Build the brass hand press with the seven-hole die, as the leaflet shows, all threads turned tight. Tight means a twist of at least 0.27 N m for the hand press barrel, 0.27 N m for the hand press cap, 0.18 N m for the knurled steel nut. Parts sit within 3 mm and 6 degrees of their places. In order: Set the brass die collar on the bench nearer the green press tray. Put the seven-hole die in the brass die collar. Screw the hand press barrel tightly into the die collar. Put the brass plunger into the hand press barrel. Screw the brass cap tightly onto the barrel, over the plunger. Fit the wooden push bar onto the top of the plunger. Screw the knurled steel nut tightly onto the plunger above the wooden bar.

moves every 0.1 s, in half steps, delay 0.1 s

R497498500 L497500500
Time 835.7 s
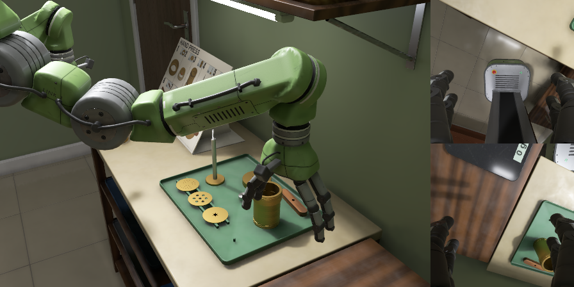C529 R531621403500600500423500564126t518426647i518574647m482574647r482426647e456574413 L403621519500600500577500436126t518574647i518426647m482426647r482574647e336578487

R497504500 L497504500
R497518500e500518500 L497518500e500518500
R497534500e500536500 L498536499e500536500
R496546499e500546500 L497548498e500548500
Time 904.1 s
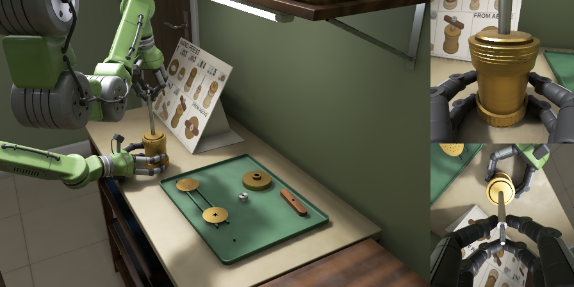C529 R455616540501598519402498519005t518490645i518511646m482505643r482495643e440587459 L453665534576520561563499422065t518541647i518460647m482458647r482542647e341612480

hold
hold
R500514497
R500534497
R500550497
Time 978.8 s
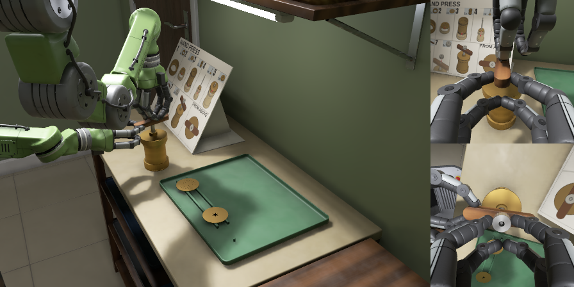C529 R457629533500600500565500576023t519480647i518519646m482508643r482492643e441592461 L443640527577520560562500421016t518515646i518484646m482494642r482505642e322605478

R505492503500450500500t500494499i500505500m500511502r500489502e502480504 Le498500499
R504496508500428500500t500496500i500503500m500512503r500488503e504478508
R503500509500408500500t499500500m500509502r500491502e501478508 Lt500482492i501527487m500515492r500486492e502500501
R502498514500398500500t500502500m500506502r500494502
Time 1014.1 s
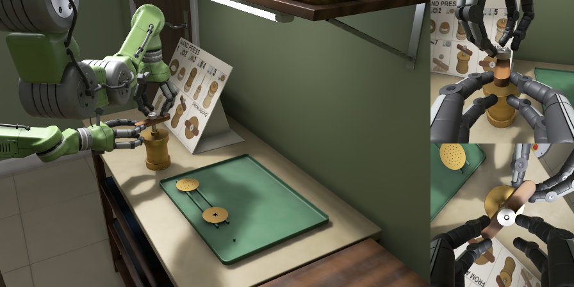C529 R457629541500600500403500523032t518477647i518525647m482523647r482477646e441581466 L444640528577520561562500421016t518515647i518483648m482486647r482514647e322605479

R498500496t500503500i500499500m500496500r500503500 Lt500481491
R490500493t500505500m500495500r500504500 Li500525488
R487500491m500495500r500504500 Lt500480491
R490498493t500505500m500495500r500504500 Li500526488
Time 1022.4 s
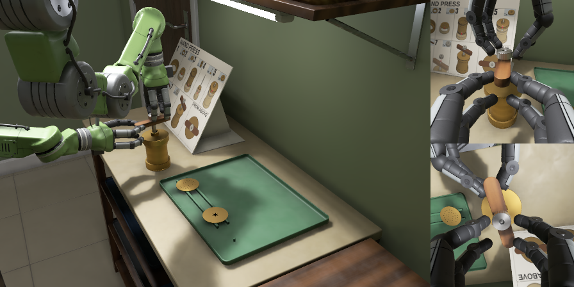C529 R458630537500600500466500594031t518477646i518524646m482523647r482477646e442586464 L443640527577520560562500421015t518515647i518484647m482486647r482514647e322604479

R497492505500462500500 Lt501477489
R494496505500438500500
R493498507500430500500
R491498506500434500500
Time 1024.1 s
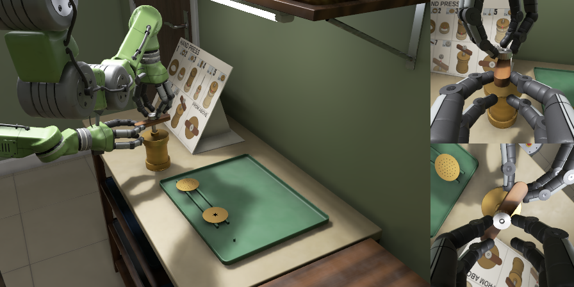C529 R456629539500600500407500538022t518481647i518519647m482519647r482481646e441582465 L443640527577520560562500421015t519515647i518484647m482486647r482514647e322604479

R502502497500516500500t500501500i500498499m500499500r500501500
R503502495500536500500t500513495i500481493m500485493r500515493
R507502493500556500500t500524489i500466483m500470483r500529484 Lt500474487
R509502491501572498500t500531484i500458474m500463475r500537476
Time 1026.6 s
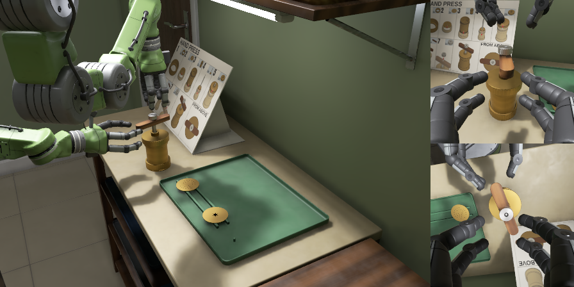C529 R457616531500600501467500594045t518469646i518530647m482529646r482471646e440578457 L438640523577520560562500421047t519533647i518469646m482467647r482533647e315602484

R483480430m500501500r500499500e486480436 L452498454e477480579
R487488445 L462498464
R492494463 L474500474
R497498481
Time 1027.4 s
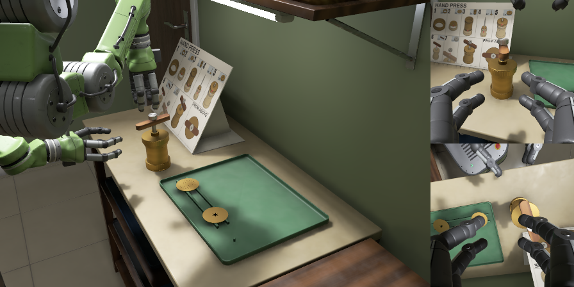C529 R454612517500600500467500594044t518469646i518530647m482530647r482470647e438575446 L427640514577520561562500421049t519533647i518467647m482467647r482533647e312598500

hold
L501500498
hold
hold
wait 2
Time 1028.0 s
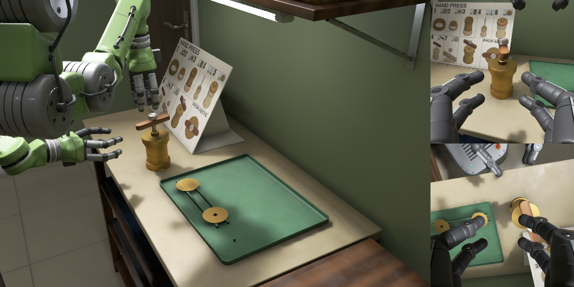C529 R454612517500600500467500594044t518469646i518530647m482530647r482470647e438575446 L428640514577520561562500421049t519533647i518467647m482467647r482533647e313598500

hold
hold
hold
hold
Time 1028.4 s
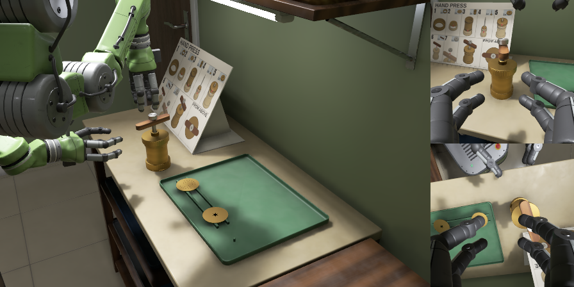C529 R454612517500600500467500594044t518469646i518530647m482530647r482470647e438575446 L428640514577520561562500421049t519533647i518467647m482467647r482533647e313598500

hold
hold
hold
hold
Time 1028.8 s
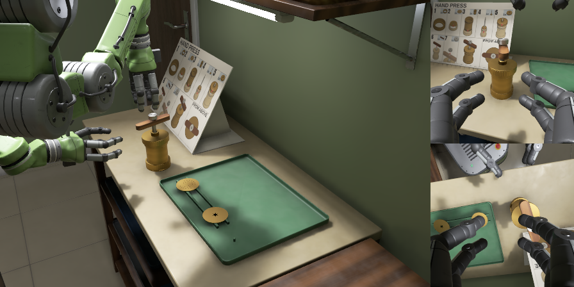C529 R454612517500600500467500594044t518469646i518530647m482530647r482470647e438575446 L428640514577520561562500421049t519533647i518467647m482467647r482533647e313598500

done
